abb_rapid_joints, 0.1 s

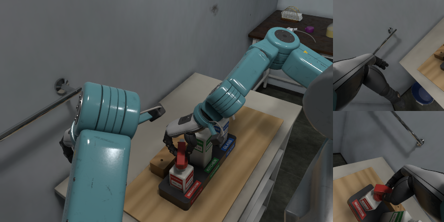R joints 120 12 -93 109 69 -76 81, 476 61 189, 1 1 -100, 93 36 1, 16, tips 10 29 124, 17 58 125, 4 62 125. L joints 128 65 -70 110 89 -101 44, 476 317 358, 0 0 -100, -100 0 0, 96, tips 15 12 123, 21 -106 124, 4 -106 125. Torso joints 212. Base. Camera 135 484 764, 53 -58 -62, -76 -65 -4
T_ROB_R: MoveAbsJ [120.1,11.6,-93.4,108.7,69.4,-75.9,81.1], vmax, fine, tool0;
T_ROB_R: g_MoveTo 16.2;
T_ROB_R: Set_thumb [9.6,29.1,123.8];
T_ROB_R: Set_index [16.9,58.3,124.8];
T_ROB_R: Set_middle [4.1,62.3,125.2];
T_ROB_L: MoveAbsJ [127.5,65.0,-69.8,110.3,88.6,-100.6,44.3], vmax, fine, tool0;
T_ROB_L: g_MoveTo 96.0;
T_ROB_L: Set_thumb [15.2,12.0,123.1];
T_ROB_L: Set_index [21.2,-105.7,124.2];
T_ROB_L: Set_middle [4.1,-106.2,125.3];
Set_torso [212.2];
Set_base [0.0,0.0,0.0];

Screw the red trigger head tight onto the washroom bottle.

T_ROB_R: MoveAbsJ [120.2,11.7,-93.3,108.8,69.6,-76.1,81.2], vmax, fine, tool0;
T_ROB_R: g_MoveTo 2.5;
T_ROB_R: Set_thumb [11.6,33.1,122.8];
T_ROB_R: Set_index [18.0,56.4,123.9];
T_ROB_R: Set_middle [4.1,61.3,124.2];
Set_base [-0.1,0.0,0.0];
